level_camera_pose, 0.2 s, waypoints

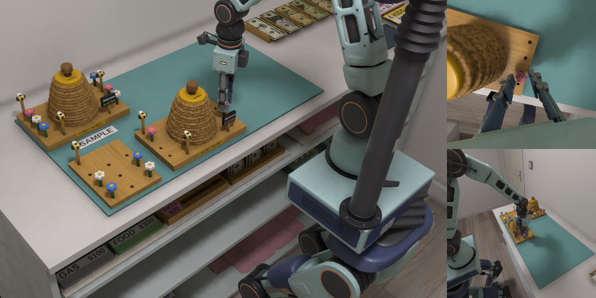R 54 940 1247, 0 100 0, 30 0 95, 34. Base. Camera 1021, 3 67 74, 100 -5 0
R513735562500600500530500595034 B500500500

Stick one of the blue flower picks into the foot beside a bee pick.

R513732562
